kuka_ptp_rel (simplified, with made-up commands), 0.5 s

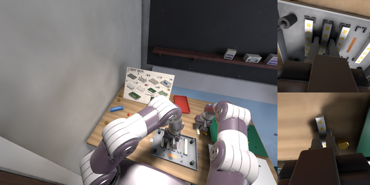R joints 9 61 9 70 0 39 -14, 552 -271 15, 0 0 -100, 8 -100 0, 15. L joints -39 40 31 83 0 26 40, 380 -74 22, 0 0 -100, 0 -100 0, 25. Torso joints 731. Base. Camera 21 24 790, 68 23 -70, 32 -95 0

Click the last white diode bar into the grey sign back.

R: PTP_REL {A1 -1.25, A2 -5.71, A3 0.79, A4 4.69, A5 -0.05, A6 0.19, A7 1.29}
R: GRIP(7.8)
L: PTP_REL {A1 1.04, A2 -5.21, A3 -0.36, A4 3.56, A5 0.02, A6 2.09, A7 -0.56}
